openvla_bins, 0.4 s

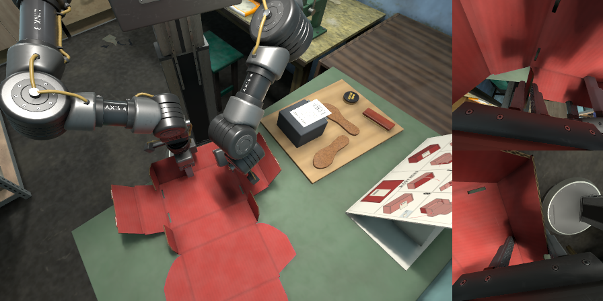R -128 49 818, 6 54 84, -37 -77 52, 58. L 5 0 789, -18 -4 98, -93 34 -16, 13. Base. Camera 727, -5 -54 -84

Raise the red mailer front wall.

128 128 127 126 129 128 114 128 129 128 128 128 128 70 128 128 128
